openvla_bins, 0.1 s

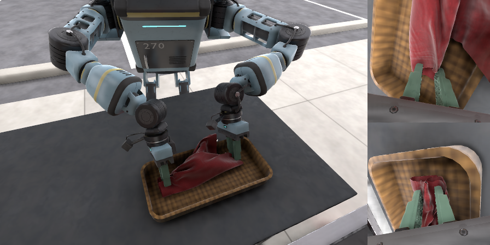R -54 172 558, 16 95 27, -36 -20 91, 20. L 173 109 626, 16 95 26, -35 -19 92, 20. Base. Camera 552, 2 -69 -72

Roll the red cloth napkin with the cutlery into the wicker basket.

127 125 127 128 128 128 48 128 125 127 128 128 128 47 128 128 128
